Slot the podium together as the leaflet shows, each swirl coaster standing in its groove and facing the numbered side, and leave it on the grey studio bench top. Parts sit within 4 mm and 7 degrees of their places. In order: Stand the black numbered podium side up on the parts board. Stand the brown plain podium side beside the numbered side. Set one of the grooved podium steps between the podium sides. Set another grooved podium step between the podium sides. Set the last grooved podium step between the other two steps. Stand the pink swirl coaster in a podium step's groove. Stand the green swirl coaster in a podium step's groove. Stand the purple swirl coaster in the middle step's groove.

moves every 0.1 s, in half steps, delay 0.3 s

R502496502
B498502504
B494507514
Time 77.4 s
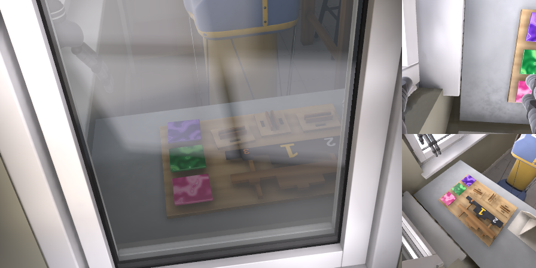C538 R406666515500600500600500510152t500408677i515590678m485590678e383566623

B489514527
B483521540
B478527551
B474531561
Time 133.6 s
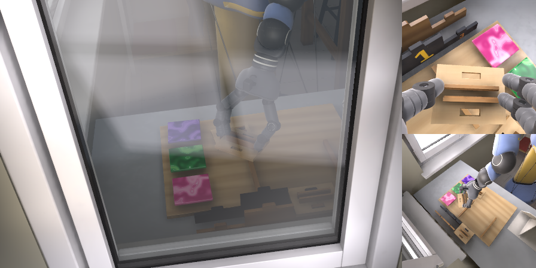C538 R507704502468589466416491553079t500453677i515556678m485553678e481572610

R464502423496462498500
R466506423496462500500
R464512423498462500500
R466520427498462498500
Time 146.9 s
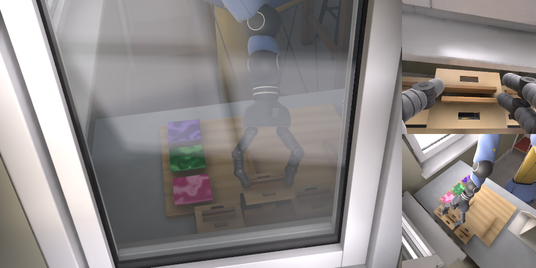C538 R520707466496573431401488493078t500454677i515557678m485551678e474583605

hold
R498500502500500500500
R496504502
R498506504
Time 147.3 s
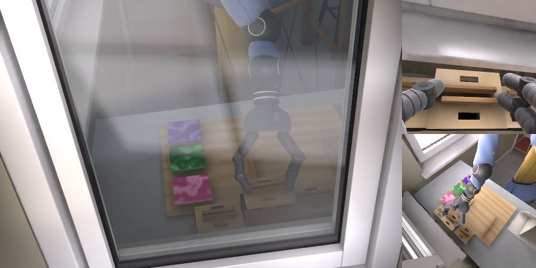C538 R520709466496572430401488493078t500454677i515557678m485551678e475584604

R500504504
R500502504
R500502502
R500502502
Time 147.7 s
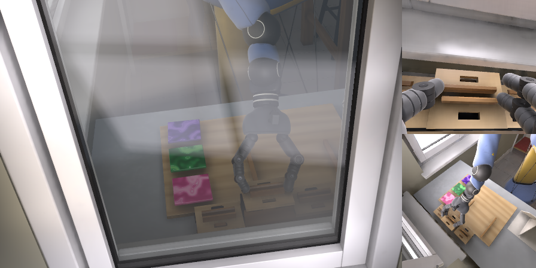C538 R519710466496572431401488493078t500454677i515557678m485551678e475585603

R500500504
R500498504
hold
hold
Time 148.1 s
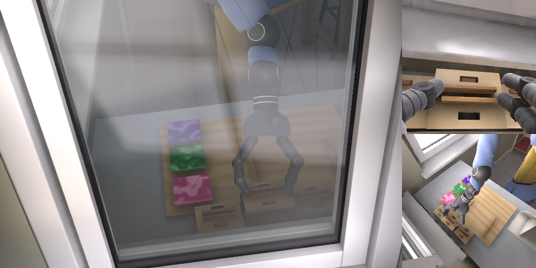C538 R519712466496572431401488493078t500454677i515557678m485551678e475586603

R500498504
R500500504
R498502502
R498504502
R500504504
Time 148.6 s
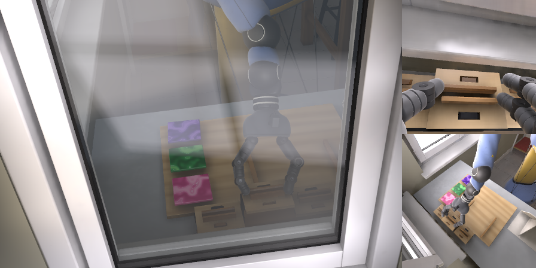C538 R519712466496572431401488493078t500454677i515557678m485551678e475586603

R500502504
hold
hold
Rt500503500m500495500
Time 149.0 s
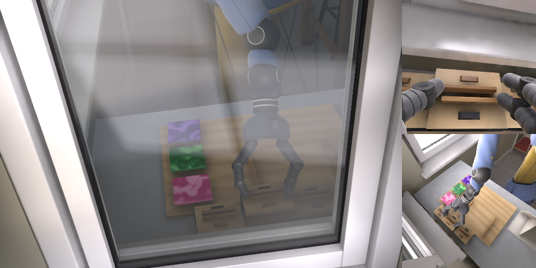C538 R519714466496572431401488493078t500454677i515557678m485552678e475587602

Rt500501500m500500501
Rt500498500i500502500m500502500
Rt500497500i500503500m500503500
Rt500496500i500505500m500504500
Rt500490500m500504500
Rt500488500i500501500m500501500
Ri500498500
Rt500497500i500495500
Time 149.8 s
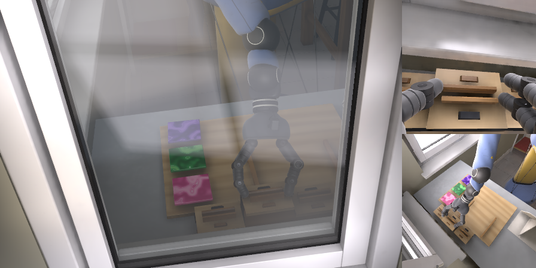C538 R519714466496572430401488493083t500452677i515559678m485555679e475587602

Rt500501500
hold
hold
R500484502t500495500i500505500m500505500
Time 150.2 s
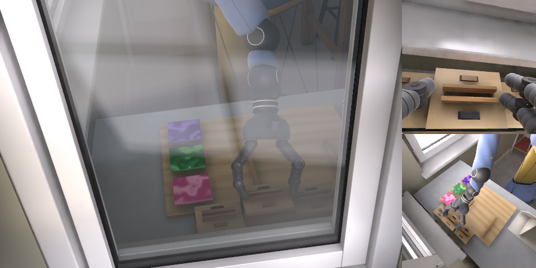C538 R519714466496572431401488493095t500441677i515559678m485556679e475587602

R496472504t500493500i500507500m500507500
R481456510
R459448516500498500500
R436448521500496498500
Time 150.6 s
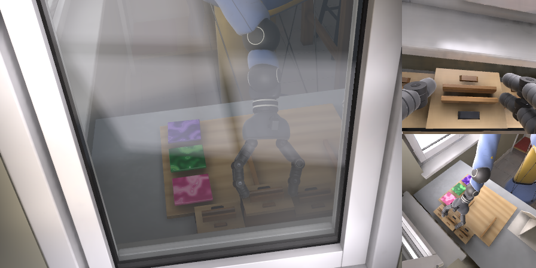C538 R519714466496572431401488493093t500441677i515557678m485557679e475587602

R416460527500494498500
R407476530500494498500
R405494530498492498500
R409516530498494498500
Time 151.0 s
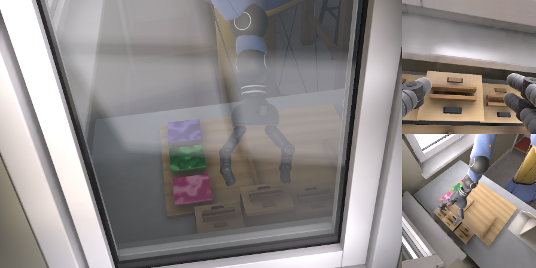C538 R511704469497572430401488492105t500435677i515563678m485563679e466582609

R413532529498494498500
R420544526498494500500
R428550524498496500500
R442556520500496500500
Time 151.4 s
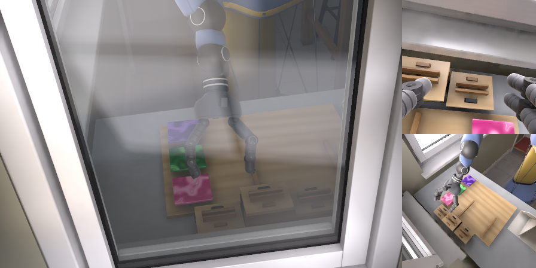C538 R491704475502571430401490487105t500435677i515563678m485563679e446583619

R457556516
R477544510
R492526505498500498500e485538492
R498512504e489530493
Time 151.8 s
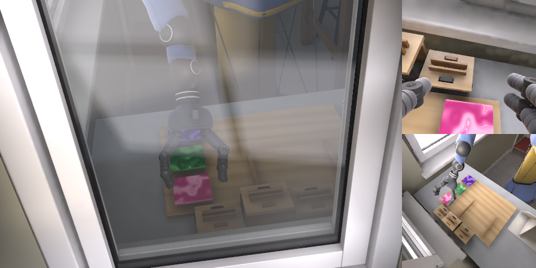C538 R476715479505571429402490483105t500435677i515563678m485563679e435590623

R500502504500500500500e495522492
Re499514494
hold
hold
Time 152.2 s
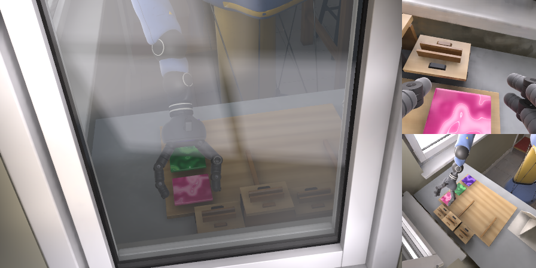C538 R473723480506570429402491482105t500435677i515563678m485563679e432595623

R502504504
R504514504500498500500
R506524503
R506526503
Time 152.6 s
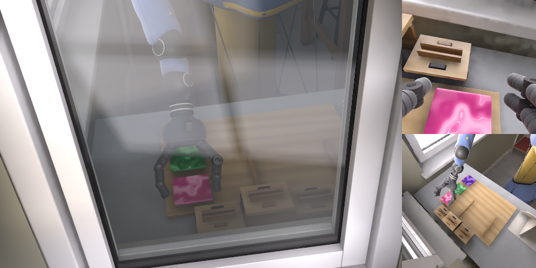C538 R473723480506570429402490482105t500435677i515563678m485563679e432595623

R504522502498500498500
R500514504
R498506504
hold
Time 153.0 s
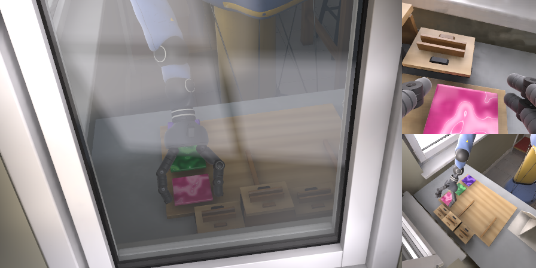C538 R474728480506571430402490482105t500435677i515563678m485563679e432599621

hold
hold
Rt500509501m500493501
hold
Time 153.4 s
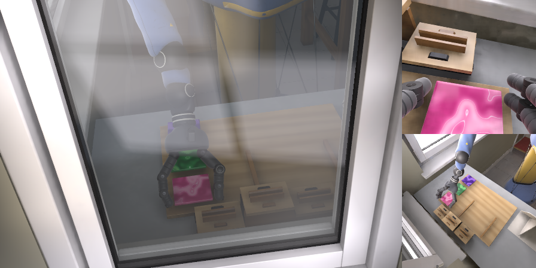C538 R474731480507570429402491482105t500435677i515563678m485563679e431601620

Rt500508501m500493501
Rt500508500m500493500
Rt500508500m500493500
hold
hold
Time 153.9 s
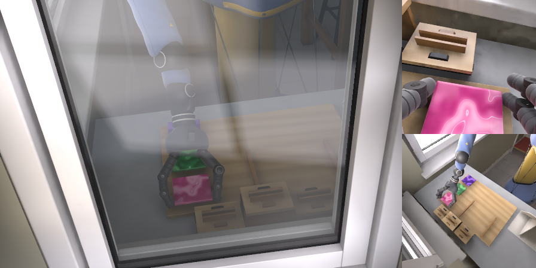C538 R474731480507570429402491482096t500443678i515563678m485558679e431601620

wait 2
R501484506
R501470508
R499450512
R500440518
R499438528
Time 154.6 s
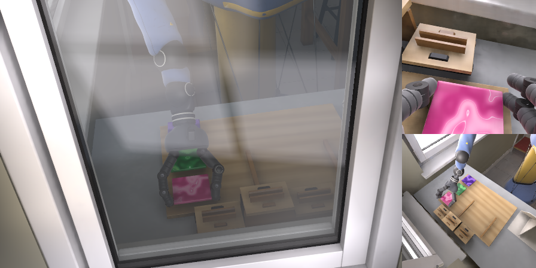C538 R474729480507570429402491482094t500444678i515563678m485558679e431600621

R498440534
R496446543
R497452549
R495454551
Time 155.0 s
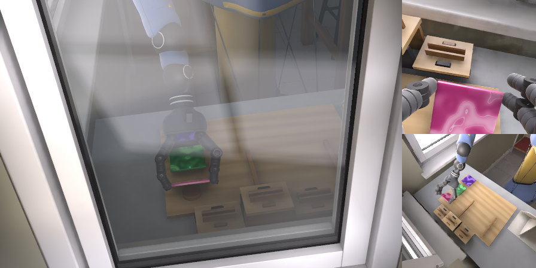C538 R474718485507570429402491482094t500444678i515563678m485558679e431591626

R495454549
R496462539
R499472526
R499484514
